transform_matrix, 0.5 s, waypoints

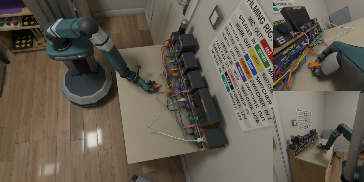R 433 598 11, -7 91 -41, 100 8 0, 5, tips 15 32 124, 16 60 125, 6 44 65. Base. Camera 841 353 996, -37 10 -92, 17 99 4
matrix: -0.030 0.997 -0.075 0.433 0.411 0.080 0.908 0.598 0.911 -0.003 -0.413 0.011; gripper: 0.005; thumb: 0.015 0.032 0.124; index: 0.016 0.060 0.125; middle: 0.006 0.044 0.065
base: 0.000 0.000 0.000

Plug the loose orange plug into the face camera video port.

matrix: -0.038 0.997 -0.068 0.452 0.468 0.078 0.880 0.601 0.883 0.002 -0.469 0.051; gripper: 0.000; thumb: 0.016 0.042 0.121; index: 0.018 0.051 0.122; middle: 0.006 0.045 0.064
